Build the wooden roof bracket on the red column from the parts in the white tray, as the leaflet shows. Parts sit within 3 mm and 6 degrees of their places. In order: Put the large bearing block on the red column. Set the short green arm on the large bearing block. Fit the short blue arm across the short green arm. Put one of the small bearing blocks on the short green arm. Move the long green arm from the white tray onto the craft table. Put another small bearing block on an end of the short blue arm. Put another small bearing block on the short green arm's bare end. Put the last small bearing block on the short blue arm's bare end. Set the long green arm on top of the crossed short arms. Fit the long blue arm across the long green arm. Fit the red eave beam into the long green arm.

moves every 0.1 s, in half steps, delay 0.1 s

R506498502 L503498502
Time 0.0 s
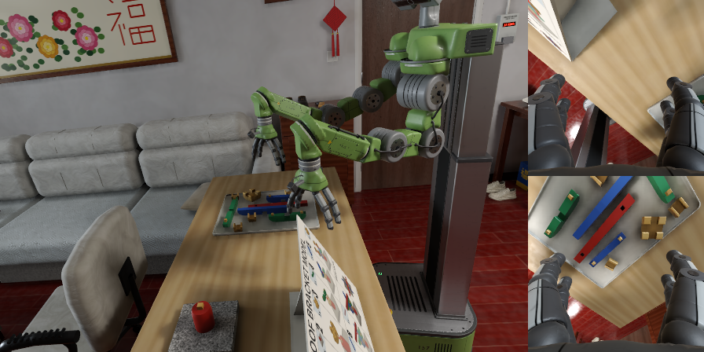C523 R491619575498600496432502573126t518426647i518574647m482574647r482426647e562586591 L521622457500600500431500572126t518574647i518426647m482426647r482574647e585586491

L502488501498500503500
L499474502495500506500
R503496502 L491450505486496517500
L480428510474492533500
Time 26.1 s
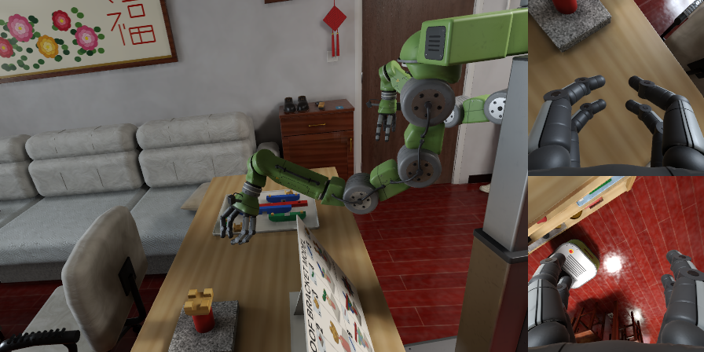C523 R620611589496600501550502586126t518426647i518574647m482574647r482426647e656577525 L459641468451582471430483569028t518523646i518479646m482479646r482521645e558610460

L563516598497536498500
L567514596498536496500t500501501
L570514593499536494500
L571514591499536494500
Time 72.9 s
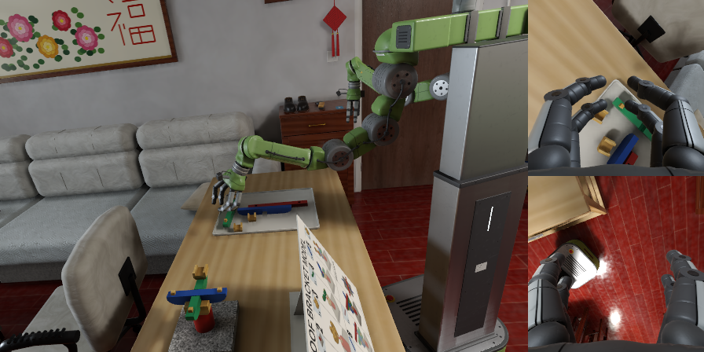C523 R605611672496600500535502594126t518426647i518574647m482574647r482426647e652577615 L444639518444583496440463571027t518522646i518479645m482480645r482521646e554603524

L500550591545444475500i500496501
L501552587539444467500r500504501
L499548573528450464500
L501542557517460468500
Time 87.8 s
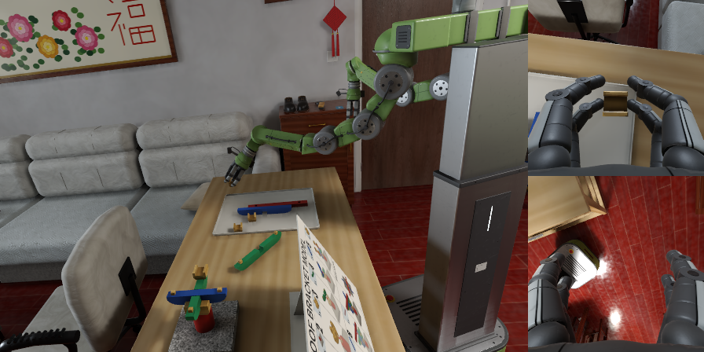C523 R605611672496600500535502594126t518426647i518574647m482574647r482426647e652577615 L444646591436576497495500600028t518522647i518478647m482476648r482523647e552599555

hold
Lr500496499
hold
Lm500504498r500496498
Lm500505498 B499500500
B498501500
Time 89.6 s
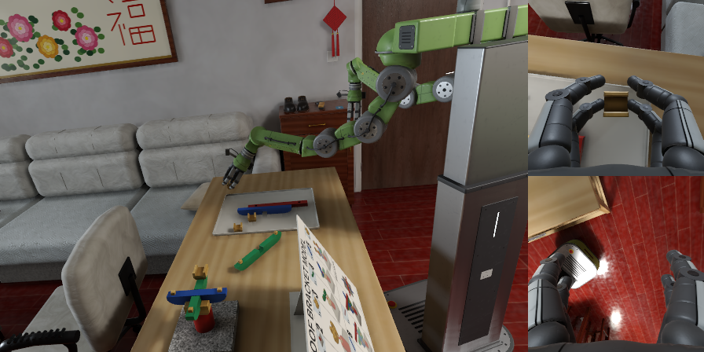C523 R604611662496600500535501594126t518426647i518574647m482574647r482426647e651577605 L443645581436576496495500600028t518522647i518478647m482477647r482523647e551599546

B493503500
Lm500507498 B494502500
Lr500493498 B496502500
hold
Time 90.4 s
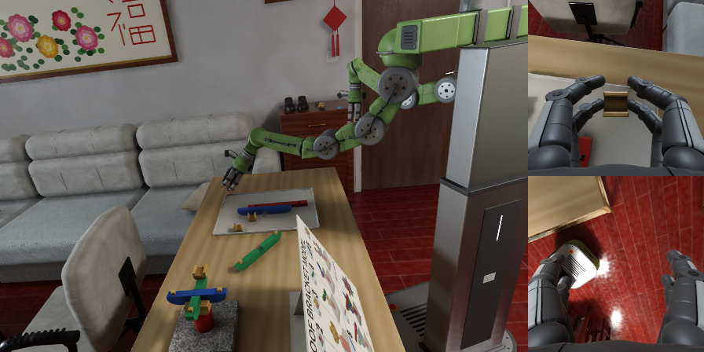C523 R604611658496600500535502594126t518426647i518574647m482574647r482426647e650577601 L442645577436576496495500600028t518522647i518478647m482477646r482523647e551599542

B494502500
Lm500508498r500492498 B493502500
B492503500
B492504500
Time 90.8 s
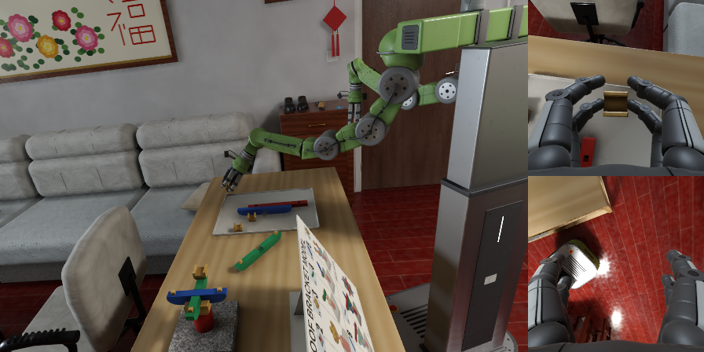C523 R603611656496600500535502594126t518426647i518574647m482574647r482426647e650577599 L442645575436576496495500600028t518522647i518478647m482477647r482523647e551599540

B491504500
Lm500509497r500491498 B490503500
B490503501
B490504501
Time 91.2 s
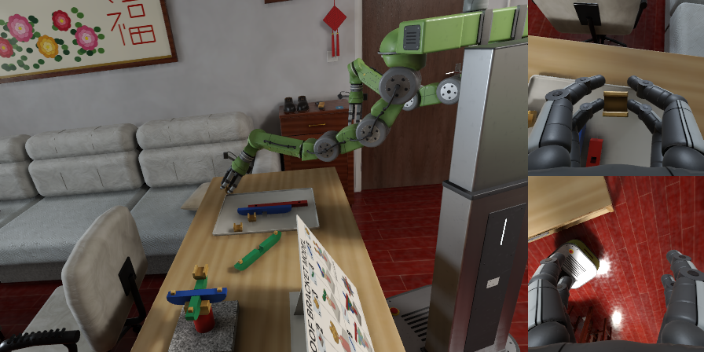C523 R603611652496600500535502594126t518426647i518574647m482574647r482426647e650577595 L442645571436576496495500600028t518522647i518478647m482477647r482523647e550599536

B491504500
B491503500
B492503500
B493503500
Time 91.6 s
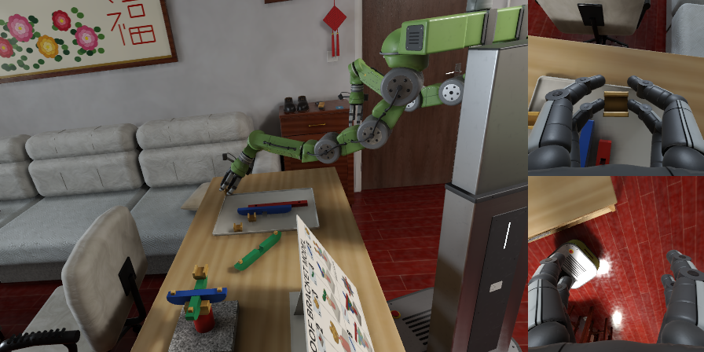C523 R603611648496600500534501594126t518426647i518574647m482574647r482426647e649577591 L441645566436576496494500600028t518522647i518478647m482478647r482523647e550599531

Lr500490497 B495502500
B497501500
B498501500
Lm500509497r500490497
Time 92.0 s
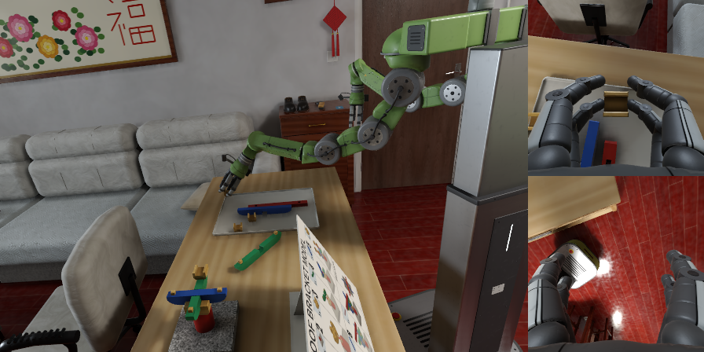C523 R602611645496600500534501594126t518426647i518574647m482574647r482426647e649577588 L441645564436576496494500600028t518522647i518478647m482477647r482523647e550599529

B498500500
B497501500
Lr500489497 B495502500
B493503500
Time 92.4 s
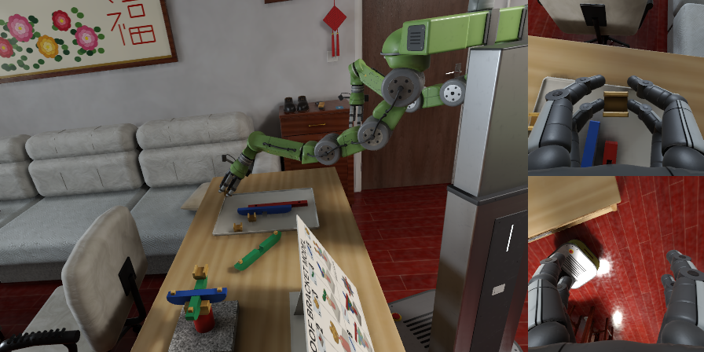C523 R602611644496600500535502594126t518426647i518574647m482574647r482426647e649577587 L441645563436576496494500600028t518522647i518478647m482477647r482523647e549599527

B492503500
B491503500
B491503500
Lm500510497 B490504500
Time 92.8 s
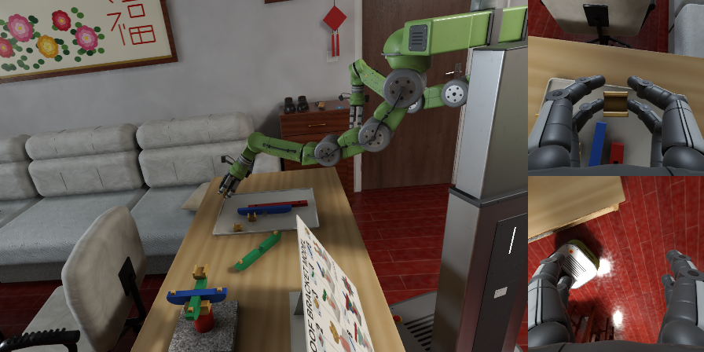C523 R602611641496600500534501594126t518426647i518574647m482574647r482426647e649577584 L440645560436576496494500600028t518522647i518478647m482477647r482523647e549599525

B491504500
B492503500
B493502500
B494502500
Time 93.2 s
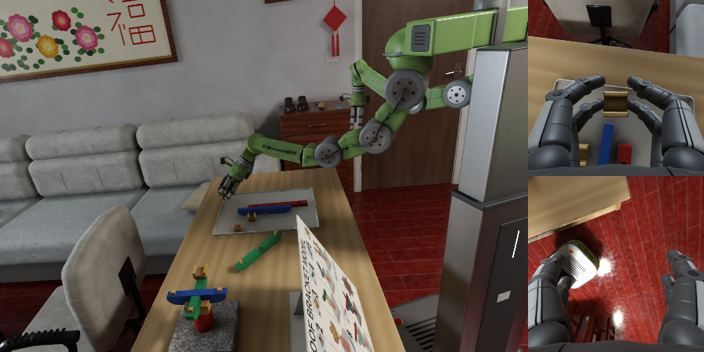C523 R602611637496600500534501594126t518426647i518574647m482574647r482426647e648577580 L440645556436576496494500600028t518522647i518478647m482477647r482523647e549599521

B495502500
hold
Lm500511497
Lr500489497
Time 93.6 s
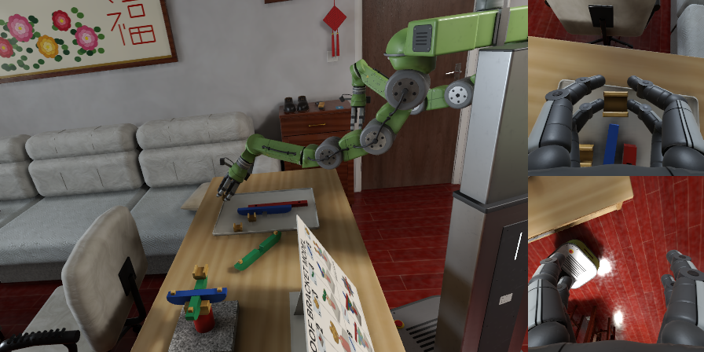C523 R601611635496600500534502594126t518426647i518574647m482574647r482426647e648577578 L440645553436576496494500600028t518522647i518478647m482477647r482523647e549599518

hold
hold
hold
hold
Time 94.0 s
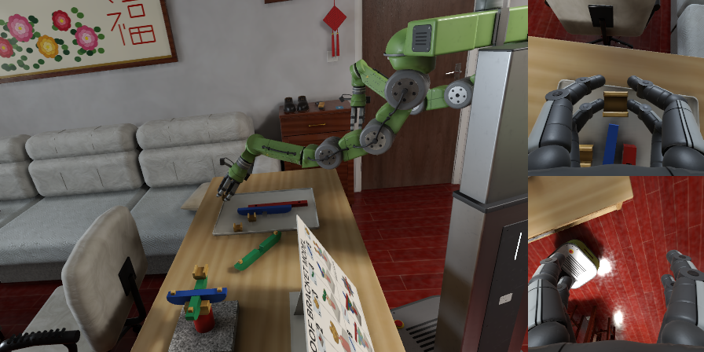C523 R601611635496600500534502594126t518426647i518574647m482574647r482426647e648577578 L440645554436576496494500600028t518522647i518478647m482477647r482523647e549599519

L504494482500496500500
L507490462500490500500
L510486432500480500500
L511480405500472500500m500512497
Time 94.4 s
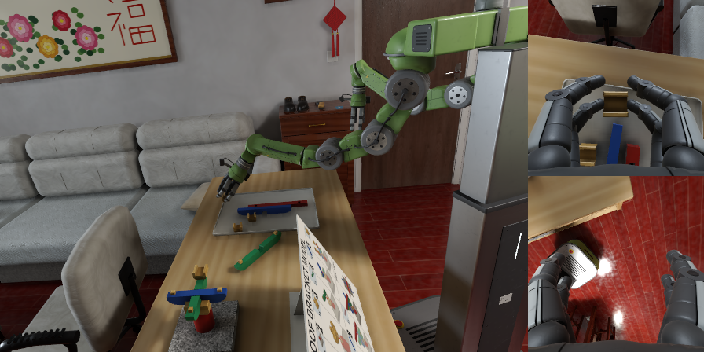C523 R601611635496600500534502594126t518426647i518574647m482574647r482426647e648577578 L440645550436577494491500600028t518522647i518478647m482477647r482523647e549600517

L512478387500468500500
L514476381500466500500
L514478379500466500500m500512496
L513478380500464500500
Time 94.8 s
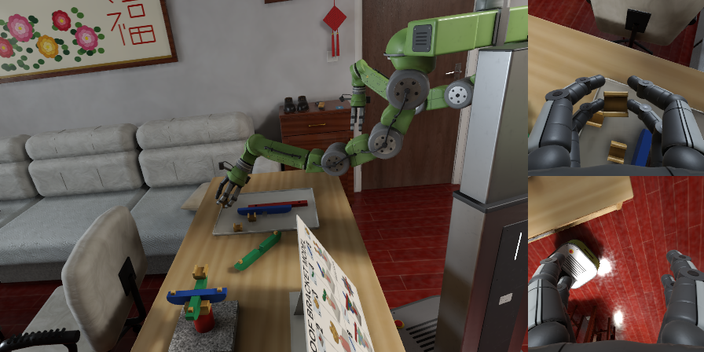C523 R601611635496600500534502594126t518426647i518574647m482574647r482426647e648577578 L443641528438577481470500595028t518522647i518478647m482477647r482523647e552603510

L513476380497464500500
L513474380497464500500r500488496
L514478379498464499500
L512476377500464500500
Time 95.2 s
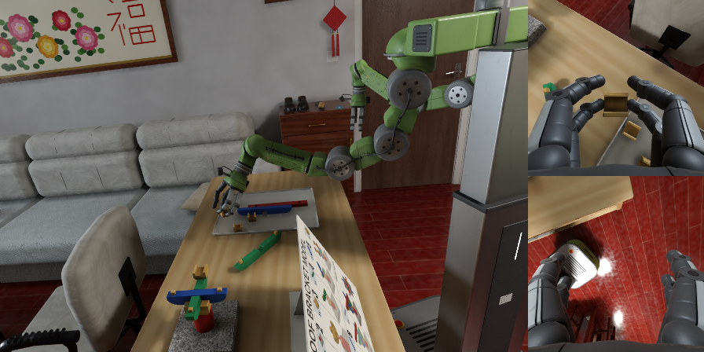C523 R601611635496600500534502594126t518426647i518574647m482574647r482426647e648577578 L445636503445576466448500585028t518522647i518478647m482478647r482523647e553604503

L512478377500466500500
L513476380500466500500
L513476380498466499500
L513476380498464499500
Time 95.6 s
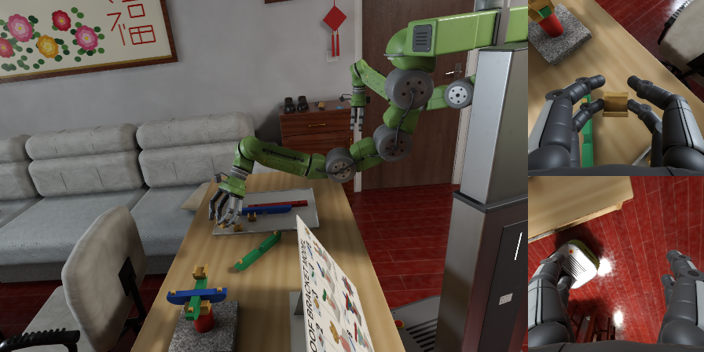C523 R601611635496600500534502594126t518426647i518574647m482574647r482426647e648577578 L448632478455577454428499570028t518522647i518478647m482477647r482523647e551602497

L513478380500464500500
L513478380499466502500
L513478380497466500500
L513478380500466500500r500487496
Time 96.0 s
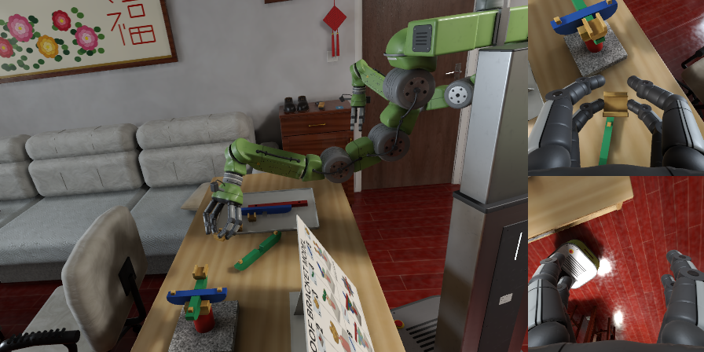C523 R601611635496600500534502594126t518426647i518574647m482574647r482426647e648577578 L451628452468577444413500550028t518522647i518478647m482477647r482523647e546598489

L513476380500466500500
L513480380500466500500
L513484380500466500500
L513490383500468500500
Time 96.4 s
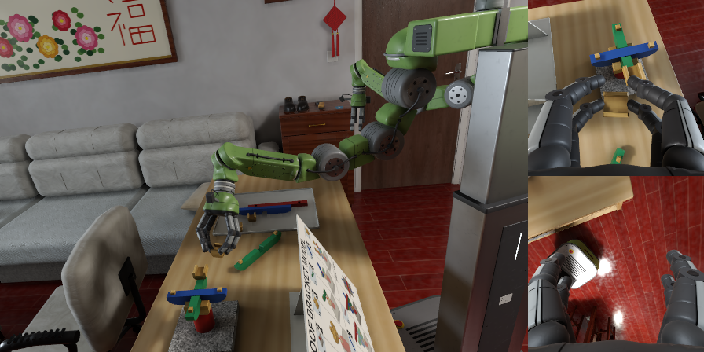C523 R601611635496600500534502594126t518426647i518574647m482574647r482426647e648577578 L453623424485577438403500524028t518522647i518478647m482477647r482523647e537588476

L511504399499472502500
L509516421499478502500
L506524454500486500500
L504522482
